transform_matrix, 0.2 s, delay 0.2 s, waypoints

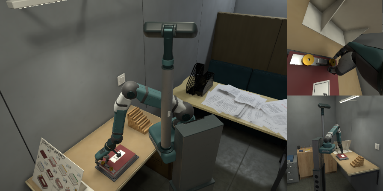R 209 503 65, 17 -1 -98, 7 100 0, 20, tips 15 24 124, 15 74 125, 6 43 73. Base. Camera -771 536 1188, 79 -28 -54, -36 -93 -4
matrix: -0.982 0.069 0.175 0.209 0.069 0.998 -0.010 0.503 -0.175 0.002 -0.985 0.065; gripper: 0.020; thumb: 0.015 0.024 0.124; index: 0.015 0.074 0.125; middle: 0.006 0.043 0.073
base: 0.000 0.000 0.000

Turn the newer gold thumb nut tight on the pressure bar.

matrix: -0.906 -0.202 0.373 0.207 -0.184 0.979 0.082 0.502 -0.382 0.005 -0.924 0.066; gripper: 0.018; index: 0.015 0.070 0.125; middle: 0.006 0.044 0.075
